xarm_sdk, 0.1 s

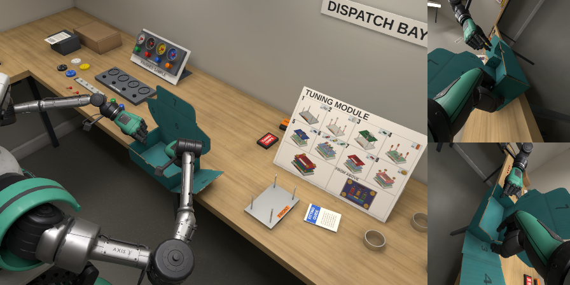R 505 -133 976, 26 0 -97, 14 99 3, 18, tips 15 24 125, 15 70 125, 7 43 74, -10 40 66, -21 39 59. L 526 97 926, 36 -25 -90, 0 96 -27, 0, tips 14 -36 123, 17 -56 123, 7 -46 62, -10 -43 56, -22 -42 51. Base. Camera -51 -802 1886, 54 50 -68, 68 -74 0
right.set_servo_cartesian([505.3, -132.9, 976.4, 178.0, 15.0, 171.4])
right.set_gripper_position(155)
right.move_thumb(14.8, 23.8, 124.6)
right.move_index(15.2, 69.5, 125.3)
right.move_middle(6.7, 43.2, 74.3)
right.move_ring(-10.0, 40.4, 65.7)
right.move_little(-21.2, 38.6, 59.4)
left.set_servo_cartesian([526.2, 97.1, 925.9, -163.5, 20.1, -174.2])
left.set_gripper_position(0)
left.move_thumb(14.1, -36.3, 122.9)
left.move_index(16.7, -56.1, 123.4)
left.move_middle(6.7, -46.2, 62.0)
left.move_ring(-9.8, -42.7, 56.2)
left.move_little(-21.8, -41.6, 50.8)
base.move(0.0, 0.0, 0.0)

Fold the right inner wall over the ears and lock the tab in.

right.set_servo_cartesian([507.3, -133.0, 975.2, 178.1, 14.9, 171.4])
right.set_gripper_position(154)
right.move_thumb(14.7, 24.0, 124.6)
right.move_index(15.9, 69.5, 125.1)
right.move_middle(6.6, 43.3, 74.5)
right.move_ring(-10.0, 39.9, 66.2)
right.move_little(-20.9, 38.7, 59.5)
left.set_servo_cartesian([525.7, 96.1, 908.7, -164.1, 19.3, -174.7])
left.move_thumb(16.3, -45.9, 120.4)
left.move_index(17.8, -49.0, 120.7)
left.move_middle(6.6, -45.1, 62.7)
left.move_ring(-9.9, -42.5, 56.4)
left.move_little(-21.4, -41.7, 50.6)
